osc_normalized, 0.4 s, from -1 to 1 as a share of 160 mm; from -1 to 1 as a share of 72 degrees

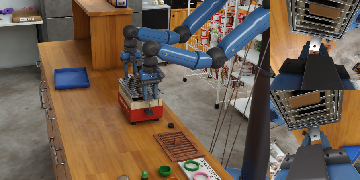R 673 -86 156, 0 0 -100, 100 0 0, 36. L 672 209 157, 0 0 -100, -100 0 0, 36. Base. Camera 1182 1601 839, -28 -87 -40, -95 30 0

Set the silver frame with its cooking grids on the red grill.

[-0.002, -0.003, -0.017, 0.000, 0.000, 0.000, 0.98, -0.001, 0.002, -0.013, 0.000, 0.000, 0.000, 1.00, 0.000, 0.000, 0.000]
